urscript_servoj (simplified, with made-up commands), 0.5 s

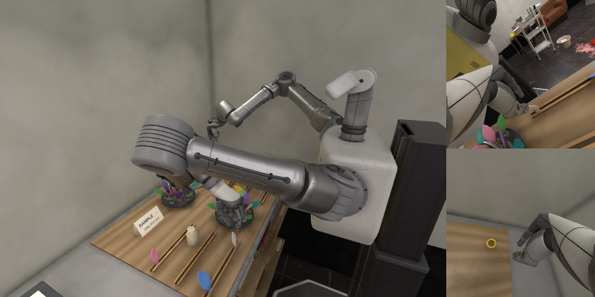R joints 112 64 -113 113 70 -69 106, 695 -259 203, 0 -1 -100, 86 -50 0, 7, tips 16 34 135, 16 67 136, 7 48 80, -11 44 71. L joints 109 59 -126 114 -37 77 42, 363 192 116, -15 0 -99, 99 -1 -14, 7, tips 16 -34 134, 17 -68 136, 7 -47 80, -11 -43 71. Torso joints 628. Base. Camera 100 726 641, 44 -81 -38, -88 -47 -3
right: servoj([1.9511, 1.1186, -1.9726, 1.9738, 1.2134, -1.1990, 1.8544])
right: rq_move(237)
right: set_thumb([0.016, 0.034, 0.135])
right: set_index([0.016, 0.067, 0.136])
right: set_middle([0.007, 0.048, 0.080])
right: set_ring([-0.011, 0.044, 0.071])
left: servoj([1.8949, 1.0225, -2.1906, 1.9956, -0.6488, 1.3399, 0.7381])
left: rq_move(237)
left: set_thumb([0.016, -0.034, 0.134])
left: set_index([0.017, -0.068, 0.136])
left: set_middle([0.007, -0.047, 0.080])
left: set_ring([-0.011, -0.043, 0.071])
set_torso([0.628])
set_base([0.000, 0.000, 0.0000])

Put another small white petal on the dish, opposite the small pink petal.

right: servoj([1.9506, 1.1173, -1.9728, 1.9721, 1.2137, -1.1991, 1.8538])
right: set_index([0.016, 0.068, 0.136])
right: set_middle([0.007, 0.048, 0.079])
left: servoj([1.8671, 1.0131, -2.1972, 1.9855, -0.6583, 1.3214, 0.7376])
left: rq_move(236)
left: set_middle([0.006, -0.047, 0.080])
left: set_ring([-0.011, -0.044, 0.070])
set_base([0.000, 0.000, 0.0003])
